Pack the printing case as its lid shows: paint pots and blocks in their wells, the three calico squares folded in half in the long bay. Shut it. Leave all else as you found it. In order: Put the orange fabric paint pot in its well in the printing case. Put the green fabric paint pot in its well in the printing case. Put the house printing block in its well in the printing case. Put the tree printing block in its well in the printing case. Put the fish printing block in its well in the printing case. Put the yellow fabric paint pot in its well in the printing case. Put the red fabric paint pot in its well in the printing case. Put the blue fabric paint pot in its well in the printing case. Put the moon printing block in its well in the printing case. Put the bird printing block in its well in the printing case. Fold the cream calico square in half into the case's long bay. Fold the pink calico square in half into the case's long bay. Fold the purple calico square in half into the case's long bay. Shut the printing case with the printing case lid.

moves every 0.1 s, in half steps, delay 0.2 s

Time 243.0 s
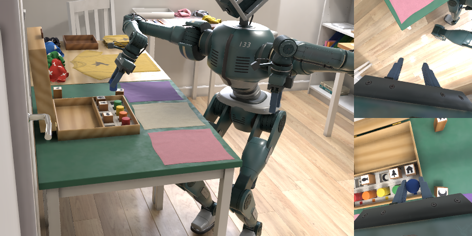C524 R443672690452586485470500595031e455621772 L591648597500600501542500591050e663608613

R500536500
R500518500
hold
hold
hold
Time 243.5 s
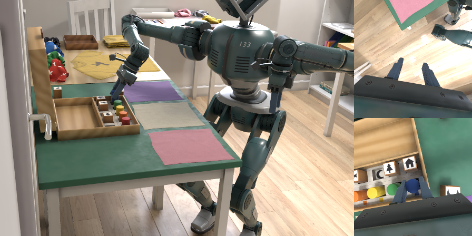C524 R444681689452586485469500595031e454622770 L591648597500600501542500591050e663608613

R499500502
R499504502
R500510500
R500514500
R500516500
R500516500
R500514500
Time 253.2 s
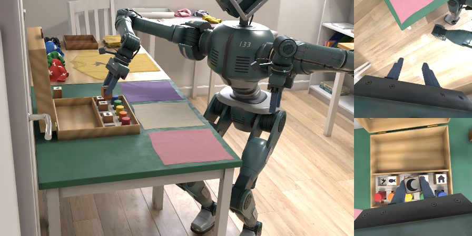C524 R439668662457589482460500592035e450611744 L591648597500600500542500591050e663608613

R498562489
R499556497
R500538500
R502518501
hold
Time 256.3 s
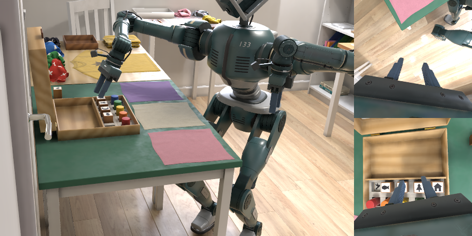C524 R430671670463590477447500585042e451617760 L591648597500600501542499591050e663608613

R456498558503462497504
R456498558503464497500
R456496558505464498500
R456496560505464498500
R456498560505464498500
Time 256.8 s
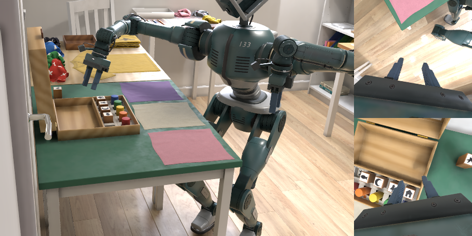C524 R418670686475592468422500562046e456624775 L591648597500600501542499591050e663608613

R456498560504464500500
R456496560504462500503
R456498558504462500500
R455502551504464500500
R453510534504464500500
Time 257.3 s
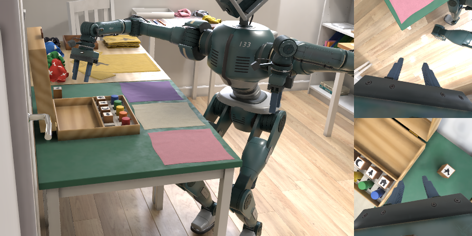C524 R405669702489593466405500532049e459626779 L591648597500600501542500591050e663608613

R449516515504464500504
R447522505504462501500e475474441
R446522501504462501500
R446520501503464503500
R450524502504466501500
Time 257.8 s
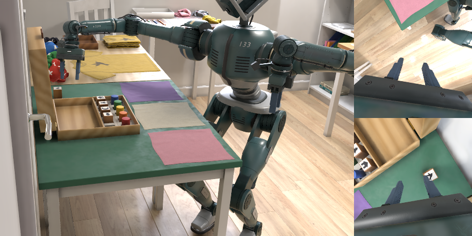C524 R392673709501594467400500498053e453621767 L591648597500600501542500591050e663608613

R459518501502474501500
R474510501501484503503
R487504501501492503500
R495502502
hold
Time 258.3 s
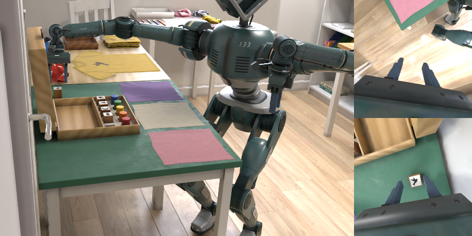C524 R382677709508595470403500474056e449621749 L591648597500600501542500591050e663608613

hold
hold
hold
R498510499
R499522497498500499497
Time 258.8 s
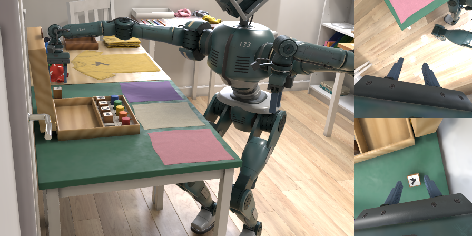C524 R381677709508595471403500474056e449621748 L591648597500600501542500591050e663608613

R499538497
R498546499
R496542499
R498528499
R501512498
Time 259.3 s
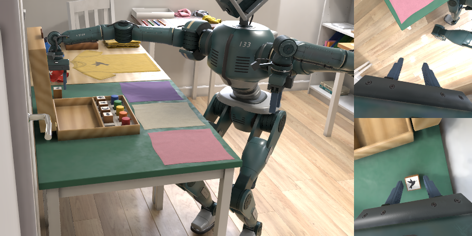C524 R381687709508595470403500474053e448626746 L591648597500600501542500591050e663608613

R500504500
hold
R500500500500500500497
hold
R500498500500500500497
R500500500
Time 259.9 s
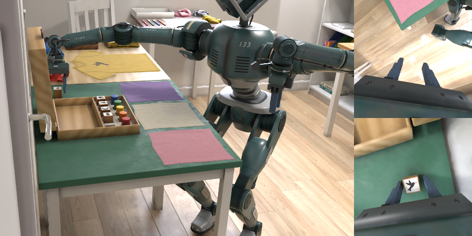C524 R381688708508595470403500474050e448627746 L591648597500600501542500591050e663608613

R500500500500500500497
hold
R500500500500500500497
hold
R500500500500500500497
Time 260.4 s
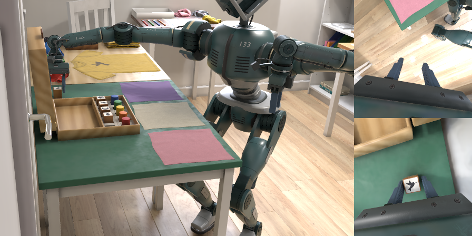C524 R381688708508595470403500474042e448627746 L591648597500600501542500591050e663608613

hold
R500500500500500500497
hold
R500500500500500500497
hold
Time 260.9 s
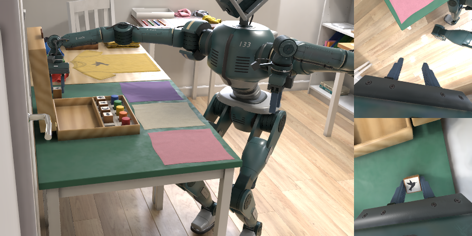C524 R381688708508595470403500474036e448627746 L591648597500600501542500591050e663608613

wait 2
R502486501
R506470500502500501500
R518450498502506501500
R530440494500512500500
R548446486500522500500
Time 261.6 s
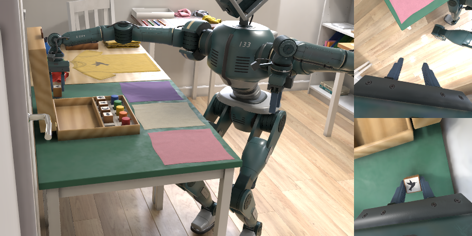C524 R382684708508595471403500474035e449623751 L591648597500600501542499591050e663608613

R564460479500530500500
R572466474500534500500
R572468469501534498500
R568474457499536497500
R560484444499536497500
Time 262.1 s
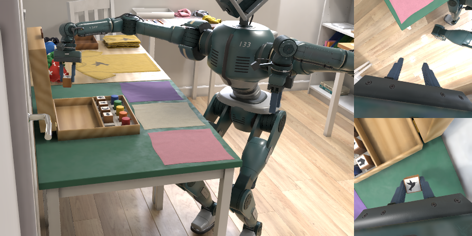C524 R397671703499595470400499499035e454622771 L591648597500600501542499591050e663608613

R553494433501536498500
R547498426501536498500e491480473
R548498424498536499500e487478465
R548496424498536499500e488476459
R547500426501536498500
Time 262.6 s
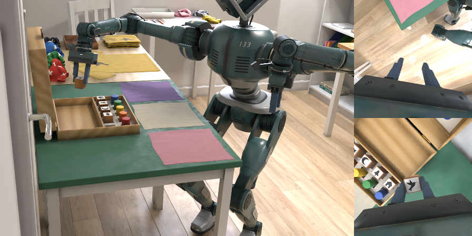C524 R412668687490595471405500532035e453619767 L591648597500600501542499591050e663608613

R545498425500536500500
R545500425500536500500
R545498425498536499500
R547498426498534499500
R547498426500536500500e501466417
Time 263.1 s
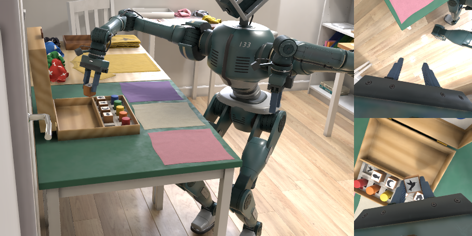C524 R425668666481595476421499562035e450612751 L591648597500600501542500591050e663608613

R547498426500536500500
R548496424500536500500
R547498426498536499500
R547500426498536499500
R543504431500534500500
